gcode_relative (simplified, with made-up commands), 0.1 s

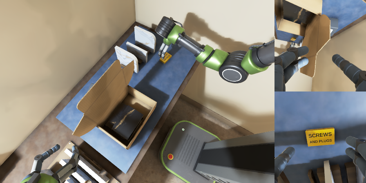R 528 -342 92, 1 -1 -100, 20 98 0, 95, tips 0 -57 146, 12 55 146, -12 55 147. L 579 363 315, 30 -72 -63, 93 38 1, 43, tips 0 31 145, 12 -30 147, -12 -30 147. Base. Camera 358 244 795, 24 -33 -91, -85 -52 -4

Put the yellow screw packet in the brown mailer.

T1 G91 G1 X0.0 Y0.0 Z-5.2 A0.0 B0.0 C0.0 S95.9
T2 G91 G1 X0.0 Y0.0 Z-4.6 A0.0 B0.0 C0.0 S44.1
